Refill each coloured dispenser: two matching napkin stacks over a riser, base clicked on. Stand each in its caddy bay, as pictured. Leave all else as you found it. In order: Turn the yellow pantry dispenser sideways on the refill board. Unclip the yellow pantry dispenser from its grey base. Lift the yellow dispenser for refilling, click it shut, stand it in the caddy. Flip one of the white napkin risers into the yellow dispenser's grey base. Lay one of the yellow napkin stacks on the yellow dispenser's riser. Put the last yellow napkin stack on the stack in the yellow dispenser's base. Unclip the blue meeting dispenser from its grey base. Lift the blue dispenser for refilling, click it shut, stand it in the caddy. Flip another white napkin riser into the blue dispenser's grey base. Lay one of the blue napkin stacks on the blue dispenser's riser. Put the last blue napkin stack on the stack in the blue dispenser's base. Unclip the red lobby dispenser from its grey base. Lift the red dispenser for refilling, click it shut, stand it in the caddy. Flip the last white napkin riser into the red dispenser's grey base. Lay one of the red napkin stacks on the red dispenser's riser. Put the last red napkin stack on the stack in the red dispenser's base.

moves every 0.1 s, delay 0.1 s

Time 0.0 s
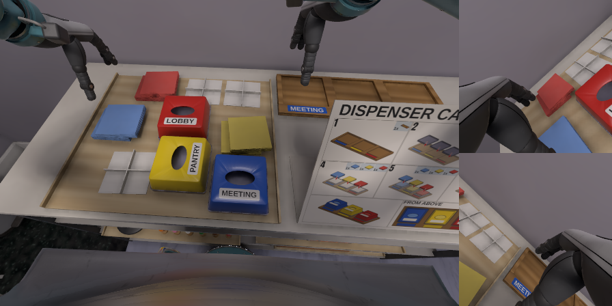C559 R534558339500600500504500600096t515488623i521606624m504606625e600530292 L427569341500600500496500400096t515512623i521394624m504394625e377557276

hold
R500497500 L500497500
R500489499e500489497 L500489499e503494500
R500480499e499479494 L500481499e505487499
R500474498501500500500e499474493 L500475499501500500500e505481498
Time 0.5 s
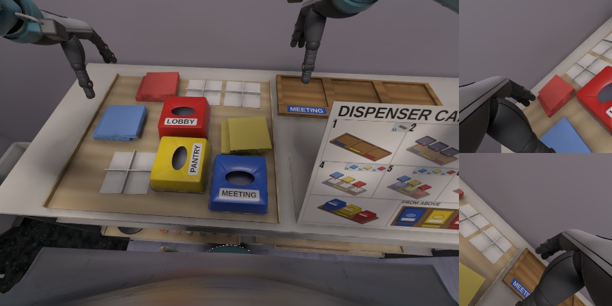C559 R534557340500600500504500600096t515488623i521606624m504606625e600529292 L427568342500600500496500400096t515512623i521394624m504394625e378558277

R500474499e498474494 L500473499e506480500
R500476501e498475495 L500475501e506481500
R500479501e498476495 L500479501e505481499
R500482501e499478495 L500482500e504483498
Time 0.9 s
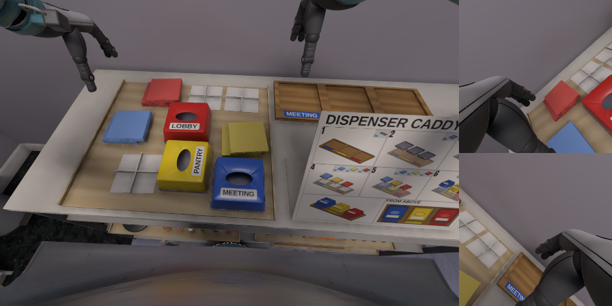C559 R534556344500600501505499600096t515488623i521606624m504606625e599528293 L427567346500600501496501400096t515512623i521394624m504394625e381560280

R500488501e499482496 L500488500499500500500e504486497
R500496501499500500500 L500496501e503494498
hold
hold
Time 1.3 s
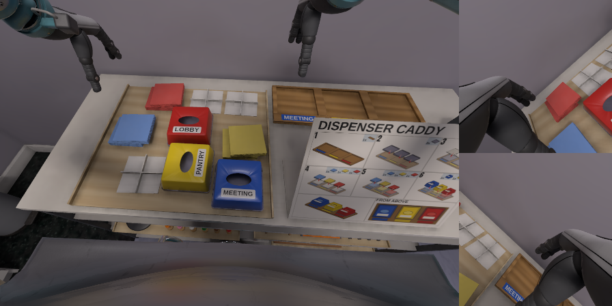C559 R534559346500600499505501600096t515488623i521606624m504606625e599529294 L427570348500600499496499400096t515512623i521394624m504394625e382562281

hold
hold
Rt500501500i500499500m500499500 L502518492t500499500i500501500m500501500
Rt500506501i500494501m500493500 L505537486500501500500t500494501i500506501m500507500
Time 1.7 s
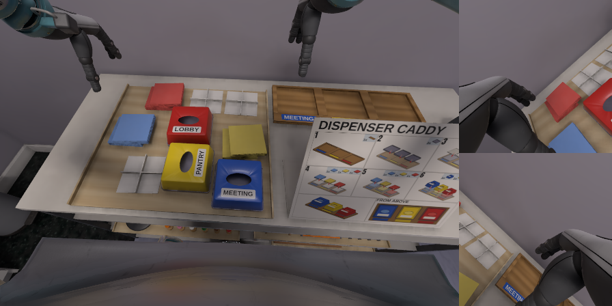C559 R534559346500600500505500600096t515488623i521605624m504606625e599529294 L427572346500600500496500400096t515512623i521395624m504394625e381563280

Rt500511501i500489501m500488500 L506545483500502500500t500489501i500511501m500512500
Rt500515501i500486501m500488500 L506544482500502500500t500485501i500514501m500512500
Rt500513500i500488500m500488500 L506545482500502500500t500487500i500512500m500512500
Rt500512500i500489500m500488500 L506545482500502500500t500488500i500511500m500512500
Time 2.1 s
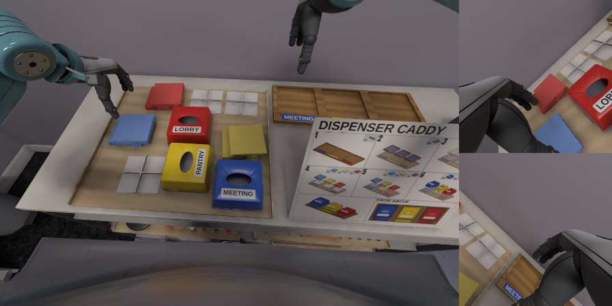C559 R534559346500600500505500600072t515504624i521590626m504592625e599529294 L430591339500600500493500400072t515496624i521410626m504408625e377569269

Rt500505500i500498500m500498500 L506545483500502500500t500495500i500502500m500502500
Rt501518499i500489500m500494500 L505542484t501482499i500511500m500506500
Rt500502500i500497500m500496500 L504526489500501500500t500498500i500503500m500504500
Rt500511499i500492499m500494499 L501509496t500489499i500508499m500506499
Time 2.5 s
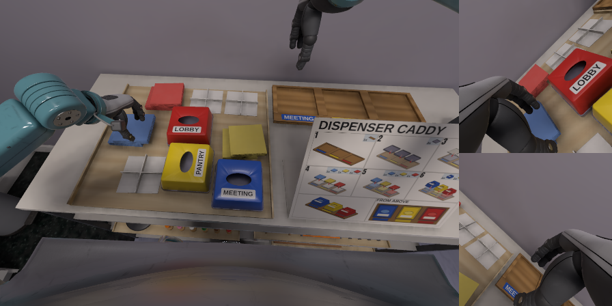C559 R534559346500600500505500600049t516517624i521580626m504584625e599529294 L432607333500600500491500400049t516483624i521420626m504417625e376573260

Rt499494500i500502500m500499500 Lt499506500i500498500m500501500
Ri500503500 Li500497500
hold
Rt500497500
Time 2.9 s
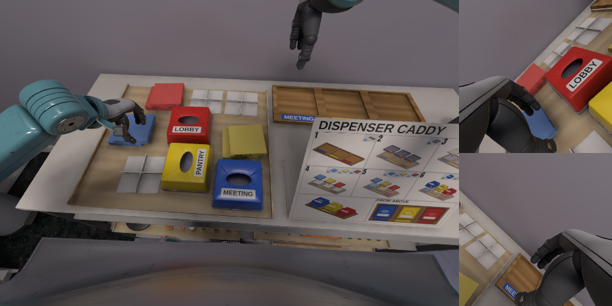C559 R534559346500600500505500600054t515513624i521581626m504582625e599529294 L432608333500600500490500400054t515487624i521419626m504418625e376573260

B499501500
B494507504
B486518510
B477530516
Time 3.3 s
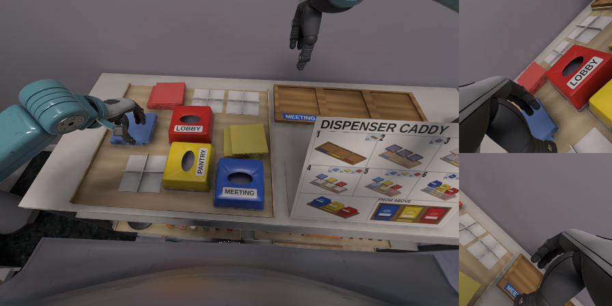C559 R534559346500600499505501600056t515511624i521582625m504582625e598529293 L431608332499600500491500400056t515488624i521418625m504418625e375573259

B470537520
B468539521
B472535518
B479526514
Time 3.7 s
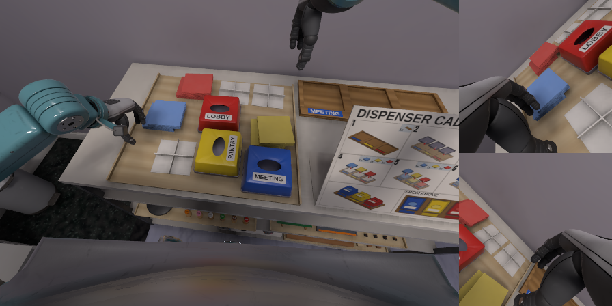C559 R534558346500600500505500600056t515511624i521582625m504582625e599529295 L432608333500600500490500400056t515488624i521418625m504418625e376573261

B489514508
hold
hold
hold
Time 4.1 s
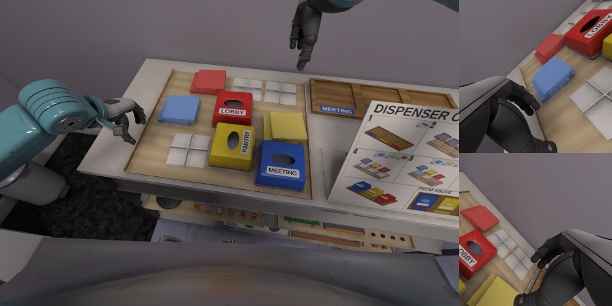C559 R534559346500600500505500600056t515511624i521582625m504582625e599529294 L432608333500600500490500400056t515488624i521418625m504418625e376573260

hold
L499500499
hold
hold
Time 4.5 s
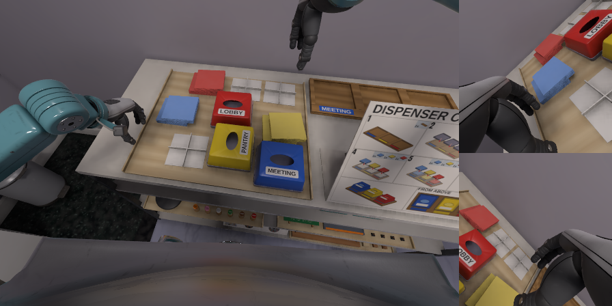C559 R534558346500600500505500600056t515511624i521582625m504582625e599529294 L432608333500600500490500400056t515488624i521418625m504418625e376573260

hold
R498501498499500501500
R495504497497499503500
R492507495495499505500e500501500
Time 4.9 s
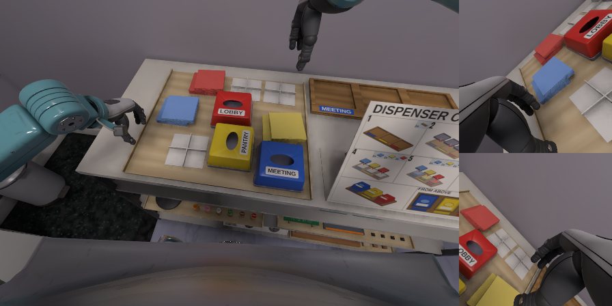C559 R533559345498600498504502600056t515511624i521582625m504582625e599529294 L432608333500600500490500400056t515488624i521418625m504418625e376573260

R489510492493499507500e500501500
R485511489491499510500e500502500
R482513486488499512500e501504500
R479513483485500514500e501504500
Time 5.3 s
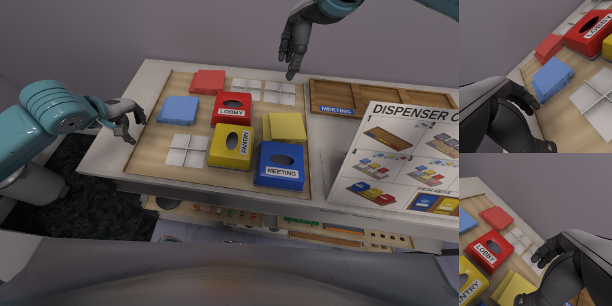C559 R526564340485598485501516599056t515511624i521582625m504582625e599530294 L432608333500600500490500400056t515488624i521418625m504418625e376573260

R476512481483501516500e501505500
R473509479481502519500e502504499
R471506477479504521500e502504499
R470501476477506522500e502505499
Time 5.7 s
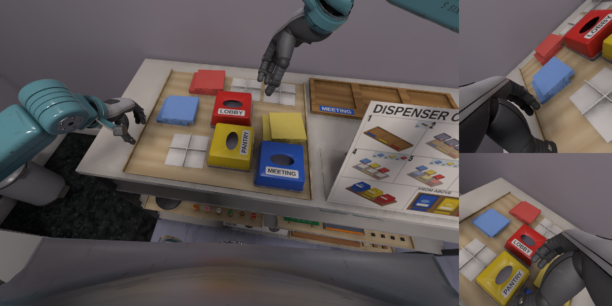C559 R514567330459582460496542591056t515511624i521582625m504582625e599532294 L432607333500600500490500400056t515488624i521418625m504418625e376573260

R469496477474508524500e502507499
R469490480471510525500e502507499
R471485485469513526500e502508499
R472479492467516526500e503508498
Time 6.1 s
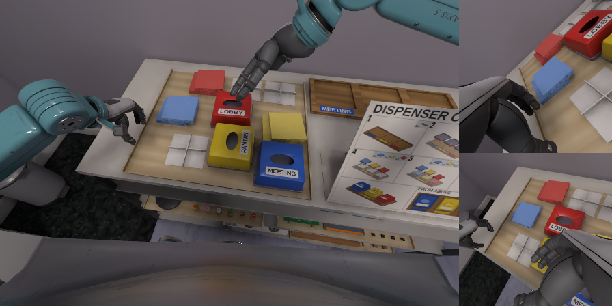C559 R499562321429542443487572568056t515511624i521582625m504582625e600534294 L432608333500600500490500400056t515488624i521418625m504418625e376573260

R475474500464519526500e501508499
R480472511462521525500e501508499
R486473522460524525500e503509498
R492477533458526524500e503509498
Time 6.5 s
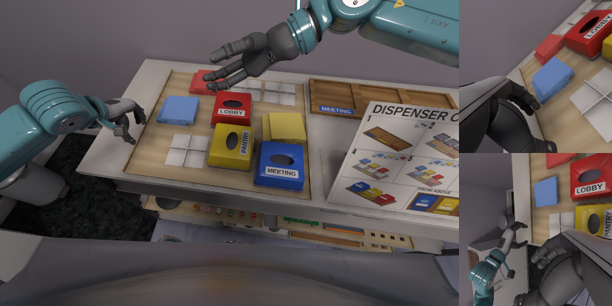C559 R490548326409483462471591528056t515511624i521582625m504582625e600538294 L432608333500600500490500400056t515488624i521418625m504418625e376573260

R499483543456527522500e502509498
R505490550454528521500e502508498
R505494547454527520500e499506500
R503499541454525518500e497503502
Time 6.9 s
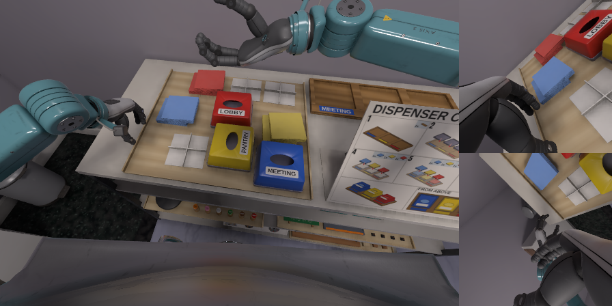C559 R491542347418449524445582485056t515511624i521582625m504582625e600541293 L432608333500600500490500400056t515488624i521418625m504418625e376573260

R502506535454523516500e495501503
R503518532453522514500e494500504
R505528527452521512500
R507538521452520509500
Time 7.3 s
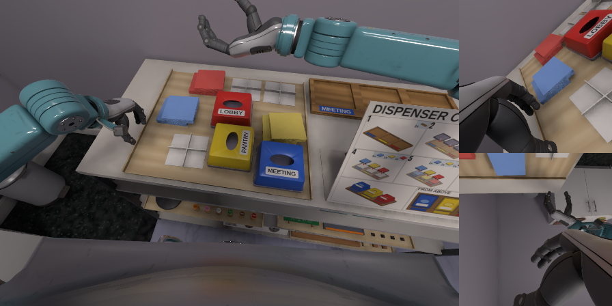C559 R493549364444470578421547461056t515511624i521582625m504582625e598541295 L432608333500600500490500400056t515488624i521418625m504418625e376573260

R508545512452520507500
R509548505453520505500e495499503
R512548500455519504500e496501502
R516548495457519503500
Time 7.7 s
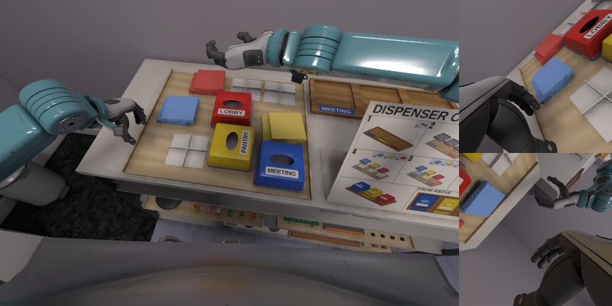C559 R499572367470527592407513466056t515511624i521582625m504582625e596542296 L432608333500600500490500400056t515488624i521418625m504418625e376573260

R516545489459518502500
R514541482461516502500
R511535477463515501500
R509531474465513500500
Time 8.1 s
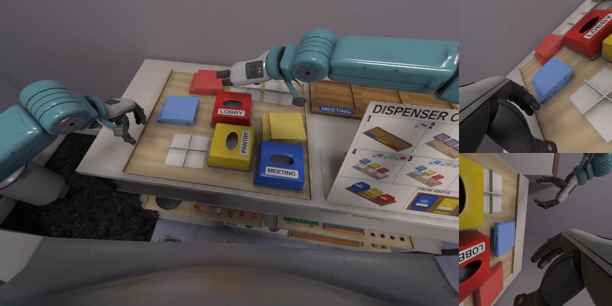C559 R505591359489574566401496488056t515511624i521582625m504582625e595541297 L432608333500600500490500400056t515488624i521418625m504418625e376573260

R508525472468512500500
R506521472471510499500
R505516472474509499500
R503512474477507499500
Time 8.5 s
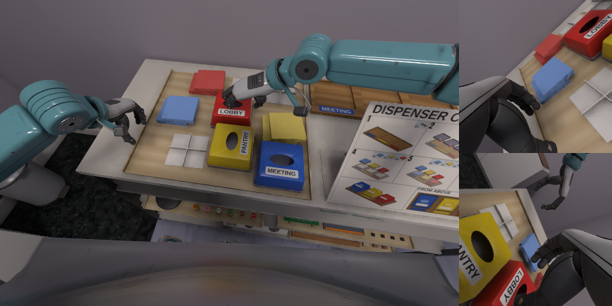C559 R509601346497595530400495506056t515511624i521582625m504582625e594542297 L432608333500600500490500400056t515488624i521418625m504418625e376573260

R503508477480506499500
R502506481484505499500e499499501
R501504485487504499500e499497501
R501502489490502500500e499499501
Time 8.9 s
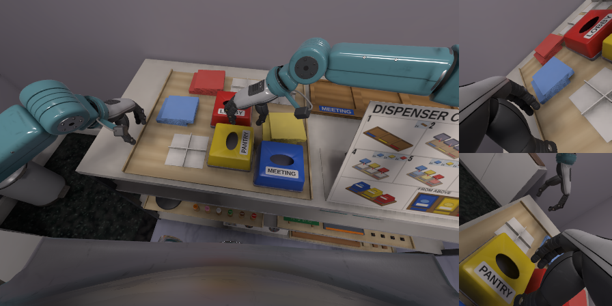C559 R509604337500600506401499514056t515511624i521582625m504582625e594542297 L432608333500600500490500400056t515488624i521418625m504418625e376573260

R501501493494501500500
hold
R500500499
hold
hold
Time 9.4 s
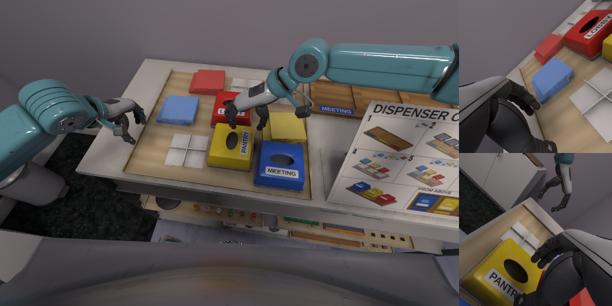C559 R510604334500600500401500515056t515511624i521582625m504582625e594542297 L432607333500600500490500400056t515488624i521418625m504418625e376573260

R500503500
R500515499
R500528499
R501534499
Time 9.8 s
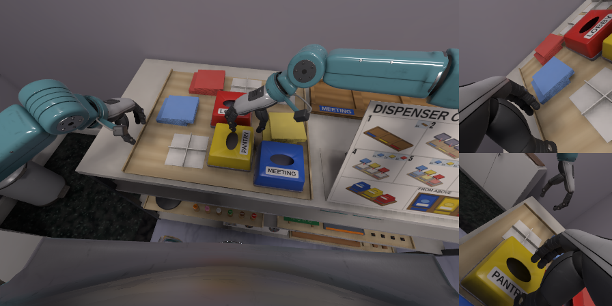C559 R510610334500600500401500515056t515511624i521582625m504582625e593545297 L432607333500600500490500400056t515488624i521418625m504418625e376573260

R501533499
R500529499500500500500
R500525499e495510500
R500516500
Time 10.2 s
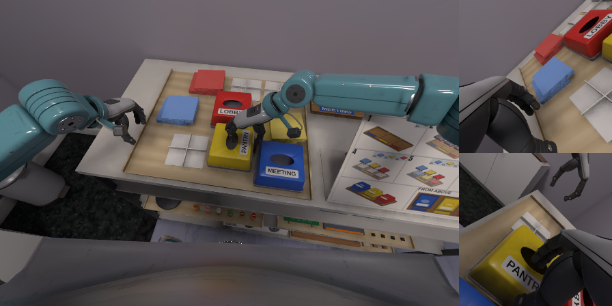C559 R510622334500600500401500515056t515511624i521582625m504582625e592551297 L432607333500600500490500400056t515488624i521418625m504418625e376573260

hold
hold
hold
Rt500506500i500495500m500494500
Rt500512500i500489500m500489500
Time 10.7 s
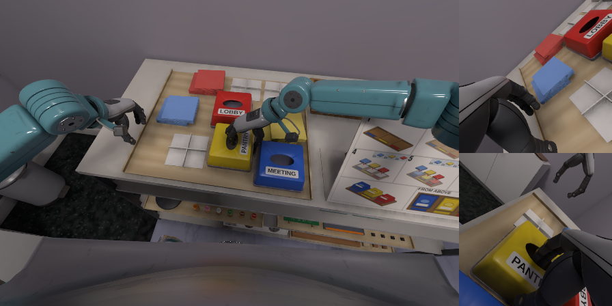C559 R510625334500600500401500515056t515511624i521582625m504582625e591552297 L432608333500600500490500400056t515488624i521418625m504418625e376573260

Rt500512500i500488500m500488500
Rt500503500i500496500m500499500
Rt501501499i500500499m500502499
Rt501502499
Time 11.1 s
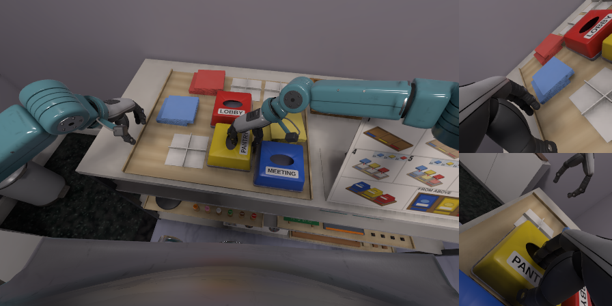C559 R510625334500600500401500515041t515519624i521574626m504574625e591552297 L432608333500600500490500400056t515488624i521418625m504418625e376573260

Rt501506499i500497499m500497499
Rt500505500i500496500m500497500
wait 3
R500481500
R500462500
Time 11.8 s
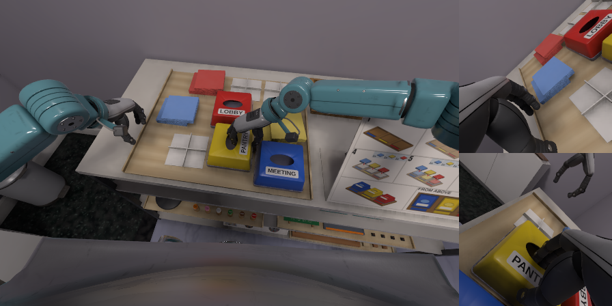C559 R510624334500600500401500515039t515519624i521573625m504573625e592551297 L432608333500600500490500400056t515488624i521418625m504418625e376573260

R500453500500501500500
R499456499499502500500
R498468496499508500500e506477499
R497482493500515500500e505479499
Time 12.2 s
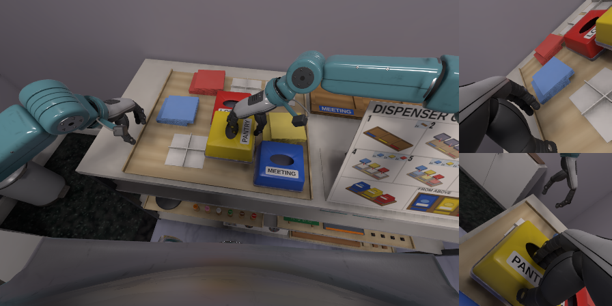C559 R510606334500600500402500518039t515519624i521573625m504573625e595541297 L432608333500600500490500400056t515488624i521418625m504418625e376573260

R497492491500519500500e505484498
R497497492500519501500
R497499492500519501500
R496500491500519500500
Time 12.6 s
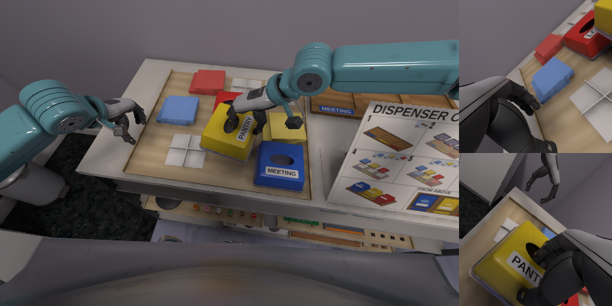C559 R509603330500600500410500543039t515519624i521573625m504573625e596537296 L432608333500600500490500400056t515488624i521418625m504418625e376573260

R496500491500520500500
R495500492500520501500
R495500493500519501500
R494499493500519500500
